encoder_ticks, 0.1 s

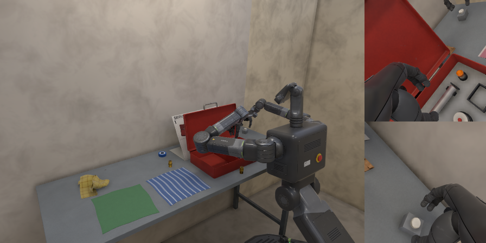R joints 87 47 -66 74 73 -66 9, 659 -308 69, 0 0 -100, 96 26 0, 54, tips 15 12 125, 24 81 126, 6 82 126, -10 41 66, -21 39 59. L joints 90 30 -64 124 60 -97 64, 441 35 139, 4 -2 -100, -94 35 -4, 47, tips 15 -16 125, 24 -78 126, 7 -78 126, -10 -40 66, -22 -39 59. Torso joints 206. Base. Camera -646 1130 782, 79 -50 -34, -54 -84 -1
3036,2583,1292,2885,2877,1293,2151,54,15,12,125,24,81,126,6,82,126,-10,41,66,-21,39,59,3077,2386,1325,3460,2729,940,2777,47,15,-16,125,24,-78,126,7,-78,126,-10,-40,66,-22,-39,59,206,0,0,2048

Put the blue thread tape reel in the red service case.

3036,2583,1292,2885,2877,1294,2149,54,15,12,125,24,81,126,6,82,126,-10,41,65,-21,39,59,3057,2492,1365,3492,2777,971,2704,71,15,-4,125,24,-90,126,7,-90,125,-10,-40,65,-22,-39,59,206,0,0,2048
